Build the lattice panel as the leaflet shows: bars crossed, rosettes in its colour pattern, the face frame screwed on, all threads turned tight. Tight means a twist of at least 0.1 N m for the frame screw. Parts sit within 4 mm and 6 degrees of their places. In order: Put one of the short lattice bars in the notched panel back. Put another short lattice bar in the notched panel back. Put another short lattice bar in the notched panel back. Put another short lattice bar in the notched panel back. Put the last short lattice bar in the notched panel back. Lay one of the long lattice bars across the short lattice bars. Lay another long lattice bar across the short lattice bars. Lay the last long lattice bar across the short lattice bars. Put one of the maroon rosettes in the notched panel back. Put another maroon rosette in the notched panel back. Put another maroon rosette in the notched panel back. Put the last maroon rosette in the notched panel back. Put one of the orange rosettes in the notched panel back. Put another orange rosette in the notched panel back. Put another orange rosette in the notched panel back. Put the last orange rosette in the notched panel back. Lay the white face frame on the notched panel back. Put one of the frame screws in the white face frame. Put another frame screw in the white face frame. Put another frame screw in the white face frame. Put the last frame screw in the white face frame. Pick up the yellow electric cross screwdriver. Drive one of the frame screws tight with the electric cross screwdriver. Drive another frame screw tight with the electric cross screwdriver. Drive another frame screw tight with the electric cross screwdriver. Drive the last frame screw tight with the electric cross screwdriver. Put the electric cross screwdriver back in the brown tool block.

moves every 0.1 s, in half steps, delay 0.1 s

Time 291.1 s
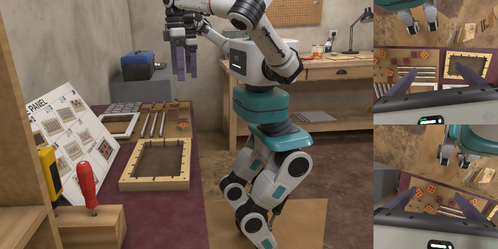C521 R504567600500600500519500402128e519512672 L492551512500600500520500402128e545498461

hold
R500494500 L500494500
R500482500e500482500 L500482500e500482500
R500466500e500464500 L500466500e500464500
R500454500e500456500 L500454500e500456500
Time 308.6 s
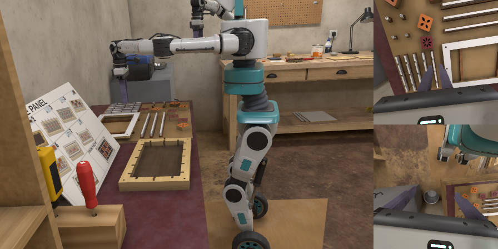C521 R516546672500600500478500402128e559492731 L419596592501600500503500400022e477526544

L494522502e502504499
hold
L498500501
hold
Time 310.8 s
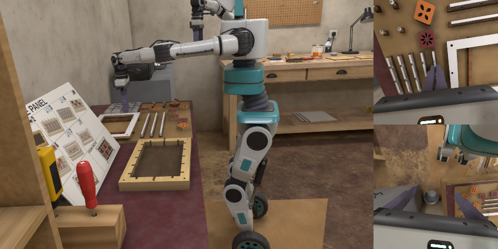C521 R516546672500600500478500402128e559492732 L418608593500600500503500400006e477532548

L510466481
L525460455497500499500
L540458433496500499500e509470410
L548458419494500500500e515466405
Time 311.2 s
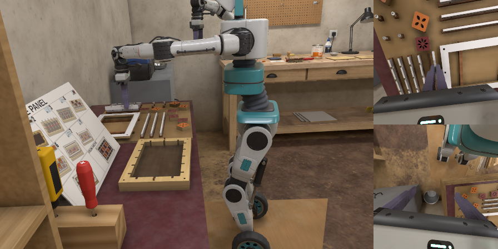C521 R516546672500600500478500402128e559492732 L421600586499600499503499400006e477528540

L552462412493500498500
L553466409490502497500
L552472407489502498500
L553482405489502500500
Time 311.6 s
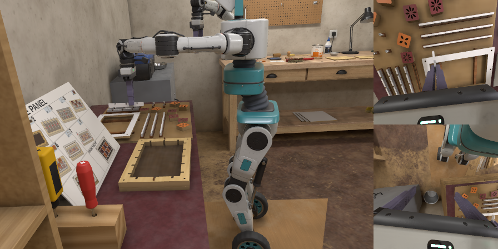C521 R516546671500600500478500402128e559492732 L433592568499600493502493400006e483523519

L555490404489502500500
L555496404487500498500
L555502404485500499500e549496434
L555506404485502499500e555496434
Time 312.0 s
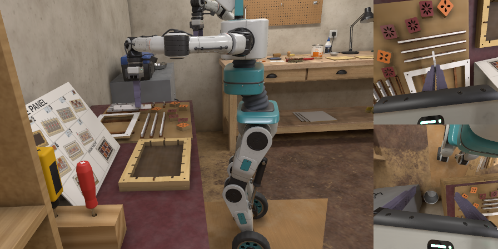C521 R516546671500600500478500402128e559492732 L445590547498599484502485401006e492521502

L555506404487502500500
L555504404487502500500
L555500404487502500500
L554498407487502498500
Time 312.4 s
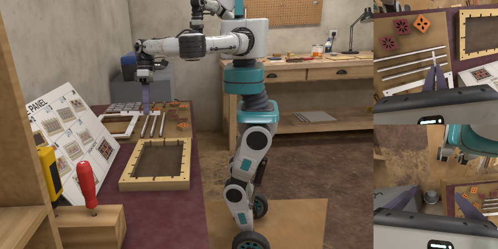C521 R516546671500600500478500402128e559491732 L457591526497597475500475403006e506522487

L554496407487500498500
L553494405487500500500
L555496404488502502500
L554504407490502501500
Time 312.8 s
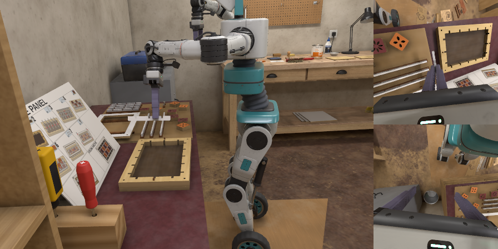C521 R516546672500600500478500402128e559491732 L469590506496594467499467406006e523524477

L553514409489500500500
L546536420491500499500e578516485
L537554436494500500500e562514491
L524552460496500499500e537508496
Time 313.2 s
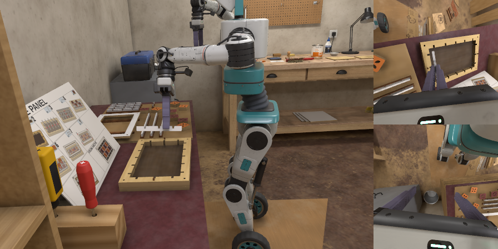C521 R516546672500600500478500402128e559492732 L481597486496592460499460408006e545528471

L510538481
L502520495
hold
L500500500
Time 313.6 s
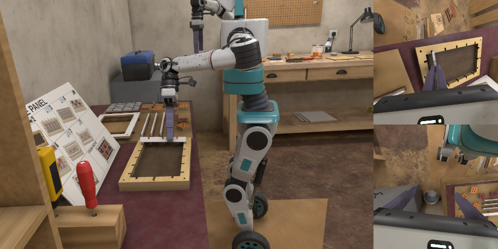C521 R516546672500600500478500402128e559491732 L482602483496591459499459409006e547528471

hold
hold
L498504501
L497508499
L498510501500496500500
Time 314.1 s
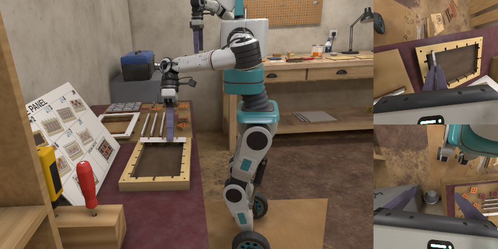C521 R516546672500600500478500402128e559492732 L482603483496591459499459409006e547528471

L499506504501494502500
L504504505500496500500
L505502502
L504502501501500497500
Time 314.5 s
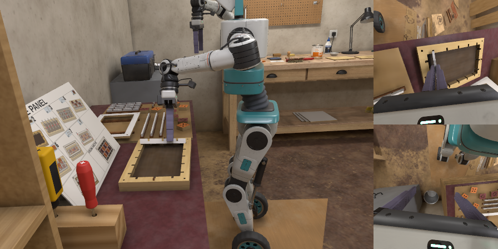C521 R516546671500600500478500402128e559491732 L482604484497591459501459409006e546528471

L503502501501500496500
L501502502507502495500
L499502503514504497500
L499502503523502498500
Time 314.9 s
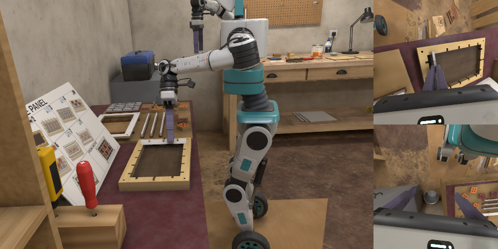C521 R516546672500600500478500402128e559491732 L483604484499593462499462407006e545528471

L498504501531502498500
L498506501532500499500
L500506500528500501500
L500506500525500500500
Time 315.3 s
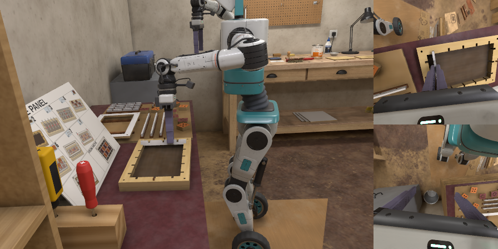C521 R516546671500600500478500402128e559492732 L482605483500599485498485401006e553529470

L498508501521500499500
L498510501513500500500
L500510500509500501500
L500510500506500500500e504508501
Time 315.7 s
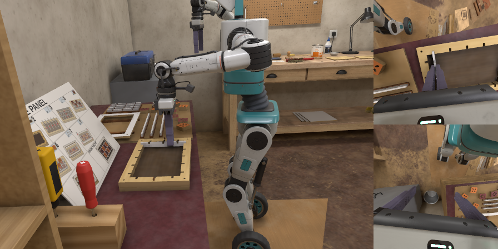C521 R516546672500600500478500402128e559492732 L482607483500600497498497400006e555529470

L499510498506500500500
L499506498
hold
hold
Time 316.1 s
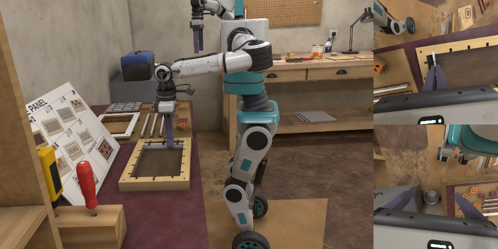C521 R516546672500600500478500402128e559492732 L482608483500600500498500400006e556531470

L500502500500498500515
hold
L500502500500500500500
hold
hold
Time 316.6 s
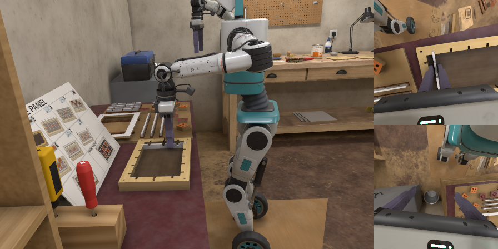C521 R516546672500600500478500402128e559492732 L482609483500600500498500400021e556530470

hold
L500496500
L500482500
L498470505
L488468519
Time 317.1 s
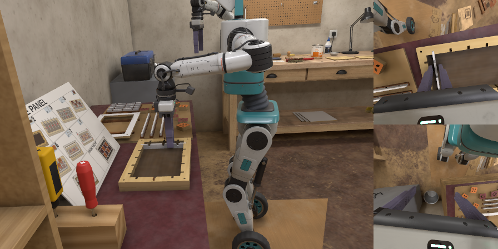C521 R516546671500600500478500402128e559492732 L482607483500600500498500400021e556530470

L478468540
L464464566
L453462584
L450462594
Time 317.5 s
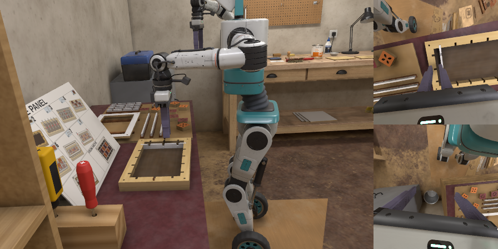C521 R516546671500600500478500402128e559492732 L478600491500600500498500400021e550529470

L448466594501498502500
L449472596
L447478597502498499500
L448482599
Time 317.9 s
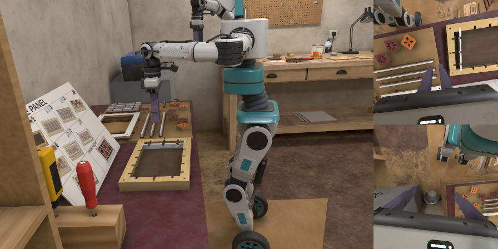C521 R516546671500600500478500402128e559491732 L466592512499600500499500400021e531526474

L448488599e412476546
L448496599e413476554
L445500598501498502500e416480562
L448504599
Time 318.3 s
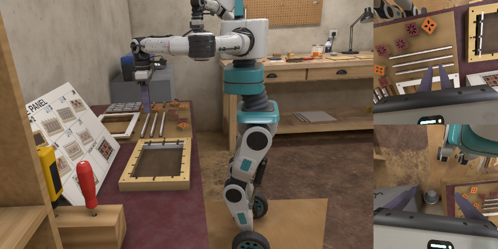C521 R516546672500600500478500402128e559492731 L455589533500600500500500400021e511521484

L445504598
L447500597501498502500
L448496599
L448494599
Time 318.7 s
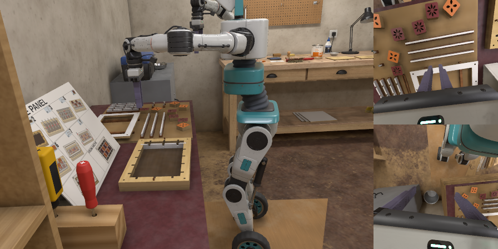C521 R516546671500600500478500402128e559492731 L443590555500600500502500400021e494519500

L446492600500500500500e447492601
L446492600500498500500e456492604
L448496599e464498608
L447506597
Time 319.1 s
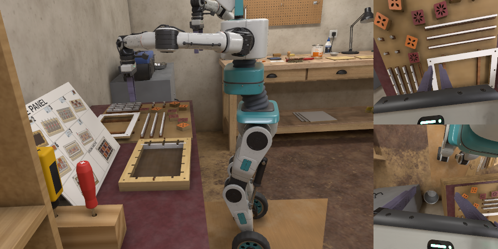C521 R516546672500600500478500402128e559492731 L431589577501600500503500400021e482518522

L448520594
L455542584
L464558566
L477554536
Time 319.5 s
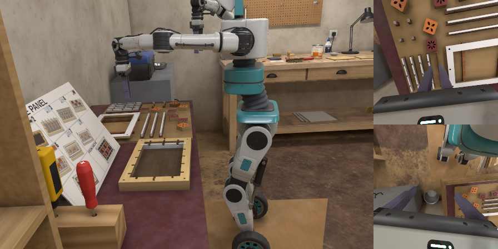C521 R516546672500600500478500402128e559491732 L421593597501600500503500400021e477522548

L486540515501498504500
L492520503
L497506499501500502500
hold
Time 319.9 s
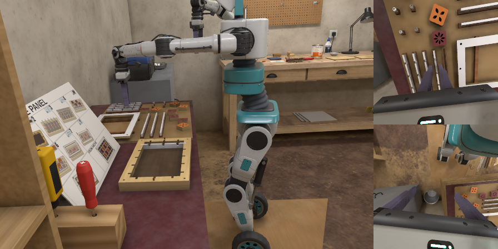C521 R516546671500600500478500402128e559491732 L417602602500600500504500400021e478527557

hold
L500514500
L500530500
L500536500
